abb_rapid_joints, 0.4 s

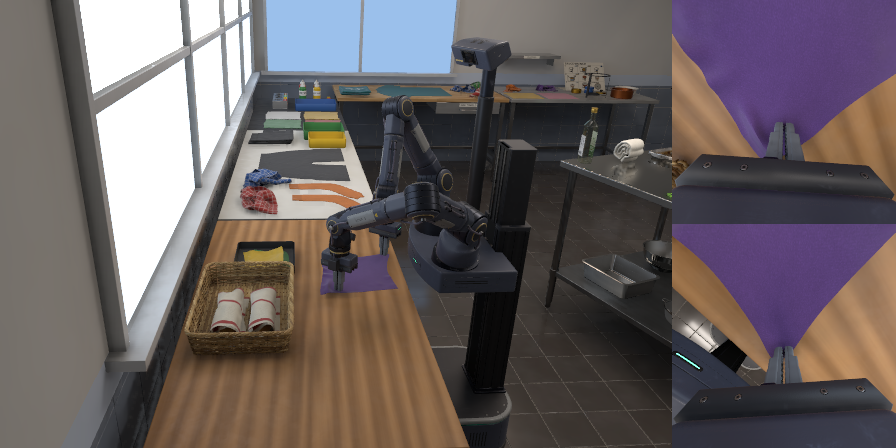R joints -38 40 1 129 -35 28 18, 279 -20 13, 0 1 -100, 81 -59 0, 3. L joints 37 49 48 102 -65 63 -83, 467 233 13, 0 0 -100, -81 59 0, 3. Torso joints 491. Base. Camera 616 1813 905, -8 -92 -39, -100 8 2
T_ROB_R: MoveAbsJ [-37.8,40.0,0.8,128.7,-35.1,28.2,18.2], vmax, fine, tool0;
T_ROB_R: g_MoveTo 2.7;
T_ROB_L: MoveAbsJ [37.0,48.6,47.7,102.5,-65.0,62.8,-83.1], vmax, fine, tool0;
T_ROB_L: g_MoveTo 3.3;
Set_torso [490.9];
Set_base [0.0,0.0,0.0];

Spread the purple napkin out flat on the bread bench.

T_ROB_R: MoveAbsJ [-37.8,38.6,-0.4,131.9,-36.2,26.6,18.6], vmax, fine, tool0;
T_ROB_R: g_MoveTo 6.4;
T_ROB_L: MoveAbsJ [37.0,49.0,47.3,102.5,-65.3,62.5,-82.9], vmax, fine, tool0;
T_ROB_L: g_MoveTo 6.7;
